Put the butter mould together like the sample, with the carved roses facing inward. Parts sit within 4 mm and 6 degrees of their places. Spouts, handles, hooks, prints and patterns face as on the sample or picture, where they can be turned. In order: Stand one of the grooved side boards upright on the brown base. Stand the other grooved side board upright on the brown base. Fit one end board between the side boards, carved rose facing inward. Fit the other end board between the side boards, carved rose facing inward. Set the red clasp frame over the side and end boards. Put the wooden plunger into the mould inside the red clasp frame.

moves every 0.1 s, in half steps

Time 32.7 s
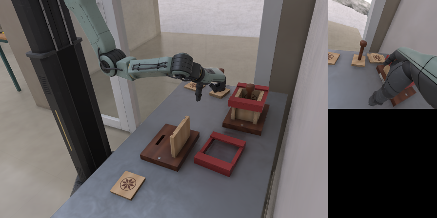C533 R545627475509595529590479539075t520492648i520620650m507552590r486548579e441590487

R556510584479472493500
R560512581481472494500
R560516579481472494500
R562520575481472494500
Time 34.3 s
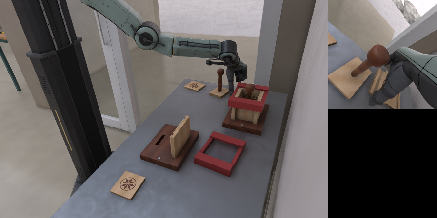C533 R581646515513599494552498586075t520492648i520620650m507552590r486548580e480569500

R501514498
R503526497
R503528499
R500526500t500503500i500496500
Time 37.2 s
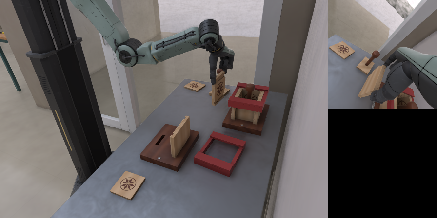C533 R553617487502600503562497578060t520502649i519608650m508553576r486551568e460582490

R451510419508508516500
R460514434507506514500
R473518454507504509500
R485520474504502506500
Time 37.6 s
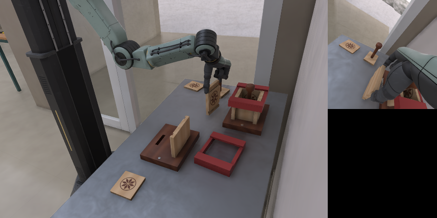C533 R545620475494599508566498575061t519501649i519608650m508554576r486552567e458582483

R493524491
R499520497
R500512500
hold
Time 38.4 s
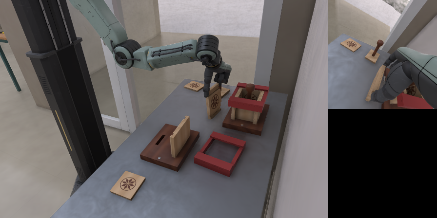C533 R545623474492599509565498576061t519502649i519608650m508554576r486552568e459581482

R507502494503500503500
R507502494505500504500
R504502495505500504500
R504502495503500503500
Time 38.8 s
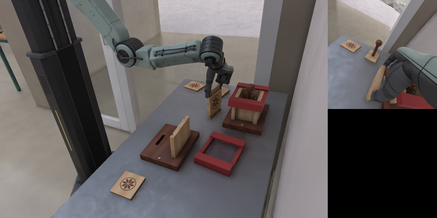C533 R547623473488599512566498576061t519502649i519608650m508554576r486552568e462579480

R504502495503500503500
R504502495505500504500
R507502494505500504500
R507502494503500503500
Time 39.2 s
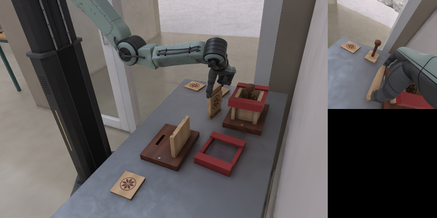C533 R548623472485598515566498576061t519502649i519608650m508554576r486552568e465576478

R504502495503500503500t501508500i501492500
R504502495505500504500t500503500i500497500
R504502495505500504500t500499500i499500500
R503500497i500500501
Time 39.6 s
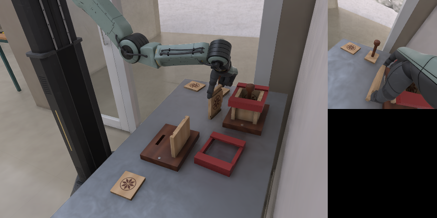C533 R549624471482597518566498576063t519500648i519610650m508554576r486552568e467573476

R501500498t500499500i500500501
Rt500499500i500501500
Rt500497500i500502500
Rt500493500i500508499m500499504r500499503
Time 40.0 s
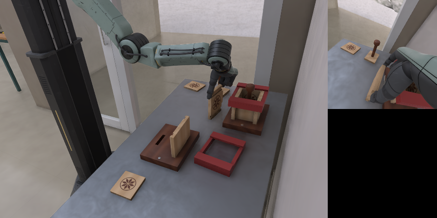C533 R549624471482597518566498575067t519498649i519613650m508554576r486551568e467573476

Rt500493500i501506500m500499505r500498505
Ri503506500m500498511
Rt501496500i506505500m499502533r500499504
Rt501496499i508505499m498537561r500499505
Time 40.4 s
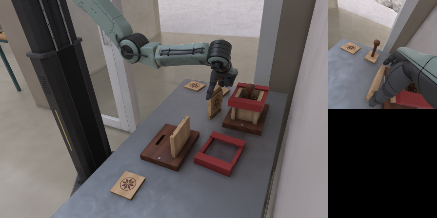C533 R549624471482597518566498575078t519490648i524622650m508552604r486549574e467573476

Rt501496499i508504499m500568557r500499506
Rm502565531r500499505
Rm502537506r500500503
Rm501514500
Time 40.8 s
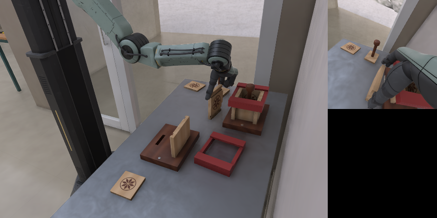C533 R549624471482597518566498575115t520487647i530621651m508622650r486548580e467573476

hold
Rm500502500
hold
R500498500500504500500
R499498497504508502500
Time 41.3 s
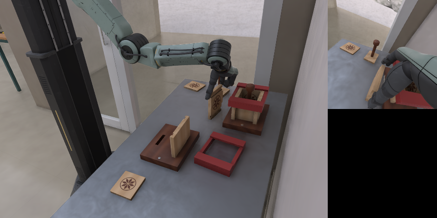C533 R549623471483597519567498574115t520487647i530621651m508626650r486548580e467573476

R497498497508514501500
R495496496511518500500
R494496493513522501500
R494494493514524502500
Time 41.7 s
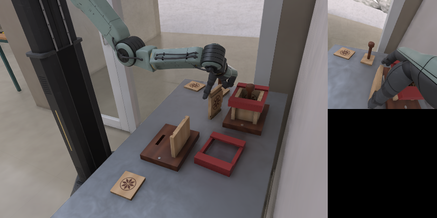C533 R548622470485595529577492563115t520487647i530621651m508626650r486548580e463576475

R494496493514524503500
R493498495512524503500
R493498495513524501500t500504501i501501499m500497499
R492498494514522502500m500496499
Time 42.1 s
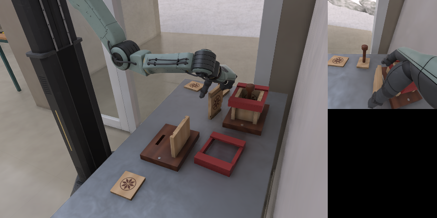C533 R547622469490591541588488547113t520489648i530619651m508624650r486548580e458580476

R492500492514522502500t500505501i500500499m500498500
R492502492513524501500i500501498m500496500
R492504494513524501500t500509502i500503499m500495501r500500499
R492506494514524502500t499501500i500505498m500499500r500499500
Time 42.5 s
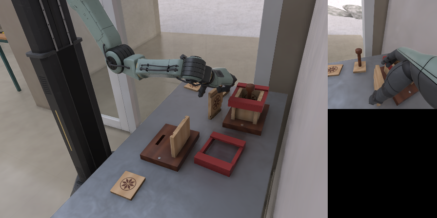C533 R545622468498586551595485529104t520496650i530619651m508619650r486548579e451583477

R492506494514524502500t500503499i500501499m500498500r500500501
R492508494512524503500t500501499i500495500m500495500r500500501
R492510494513522501500t500503500i500491500m500492500
R492510494514522502500t500505500i500490500m500495500
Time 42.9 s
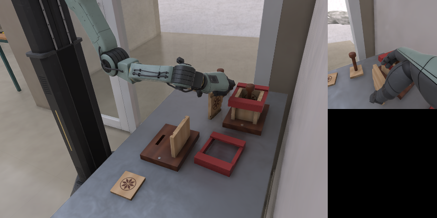C533 R544623467507580560598484510095t520498649i530613650m508613650r486548580e445587479

R490510494514524502500t500505500i500491500m500495500
R492510494513524501500t500504500i500496500m500495500
R491512496513524501500t500505500i500496500m500495500
R492512494514524502500i500496500m500495500
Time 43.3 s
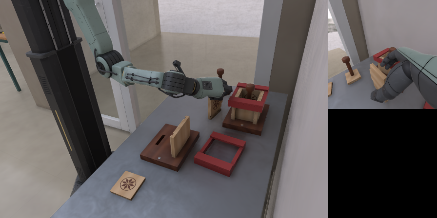C533 R542625466517573566598486490082t520505649i530605650m508607650r486548580e438590483

R492514494514524502500t500504500i500496500m500495500
R493514495513522501500t500504500i500496500m500495500
R493514495513522501500t500504500i500496500m500495500
R492514494513524501500t500504500i501496500m500495500
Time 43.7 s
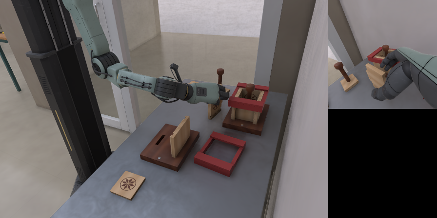C533 R541628465527567569596488474073t520509649i530601650m508601650r486548580e432593487

R491516496514524502500t500504500i501495500m500495500
R493514495515524500500t500504500i500495500m500495500
R495516496513524499500t500507500i500495500m500495500
R495518496513524501500t500509500i500495500m500495500
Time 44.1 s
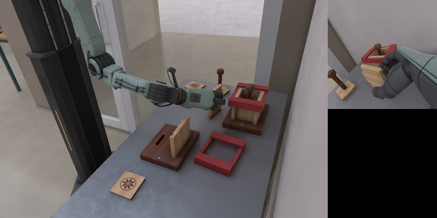C533 R540631464541559569588493453059t520516649i531594650m508594650r486548580e426595493

R495518496513524501500t500510500i500495500m500495500
R493518495513522499500t499510500i500495500m500495500
R494516498513522499500t499510500i500493500m500493500
R500518500513520501500t500503500
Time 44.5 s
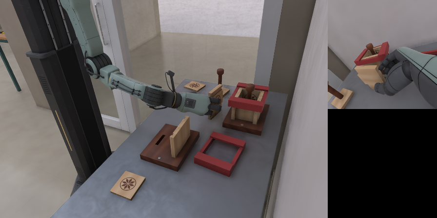C533 R540635463553552567579499438039t519528649i531586650m508587650r486548580e421596497

R504516506509514499500t500503500i500494500m500495500
R510514513i500498500m500499500
R512512514t501511498i499495499m500495499r500500497
R508506508t500501500i500498500m500498500r500500499
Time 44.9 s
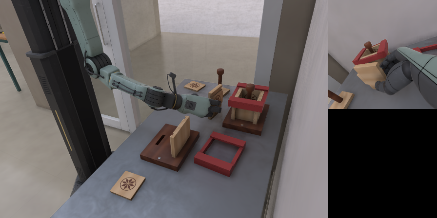C533 R542638465556550566576501435028t520534648i530581650m508582649r486548579e420597499

R503502503t500502500i500495500m500496500
Rt500501500i500496500m500496500r500500501
Rt500504500i500495500m500495500r500500501
Ri500495500m500495500
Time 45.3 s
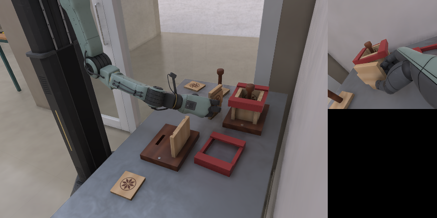C533 R542638466556550566576500435022t520536648i531576650m508577650r486548580e420597499

Rt500503500i500495500m500496500
Rt500503500i500495500m500495500
Rt500503500i500495500m500495500
Rt500504500i500495500m500495500
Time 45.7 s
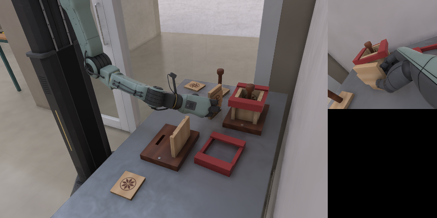C533 R542638466556550566576500435013t520538649i531570650m508571650r486548580e420597499

Rt500501500m500495500
Rt500504499i500497499m500498499
Rt501517495i498492497m500494497r500500497
Rt503528490i497487495m499489494r500500496
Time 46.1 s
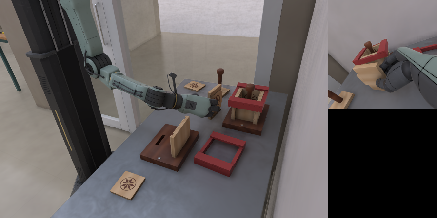C533 R542638466556550566576500435010t520540648i531568650m508569650r486548578e420597499

Rt503531488i497485494m499487493
Rt503531488i497484494m499486493r500500496
hold
R500498500r500500497
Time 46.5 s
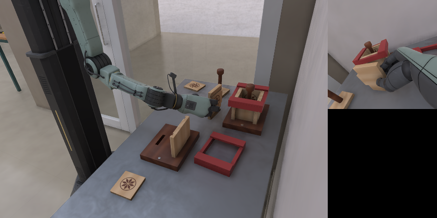C533 R542638466556550566576500435008t519541648i530568650m508569649r486548573e420597499

R500486500t504530488i498483493r500501497
R498472499497500501500
R486464492489498506500r500501497
R472464484480496511500
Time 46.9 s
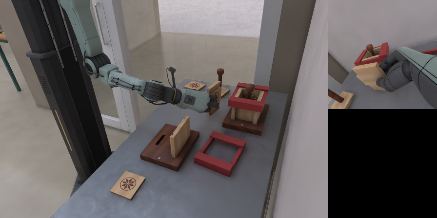C533 R540632464554556563577499436008t520541648i532568650m508569649r486550570e419597500

R462468478474496515500r500501498
R459470474473496519500
R459472474472496521500r500502498
R461476475470496520500
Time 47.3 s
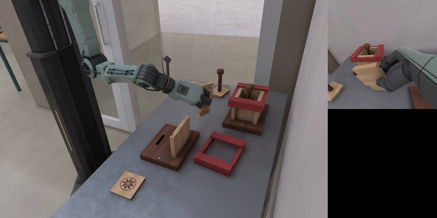C533 R530626458543575551578497438008t520541648i532568650m508569649r486551568e416597502

R460476477470496520500
R461476480472496521500
R462476478472494521500
R462478478470494520500
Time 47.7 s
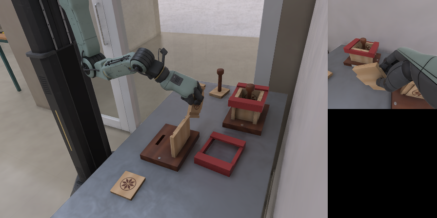C533 R521622453529590533581495441008t520541648i532568650m508569649r486552567e415597502

R462480478470496520500
R462482478472496521500
R462484478472496521500
R462488476470496520500
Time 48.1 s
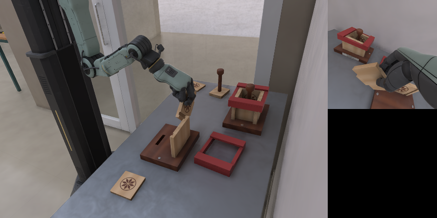C533 R511619447514598513583495444008t520541648i532568650m508569650r486552567e415597503

R462492476470494520500
R462494476472494521500
R462496476472496521500
R462496476470496520500
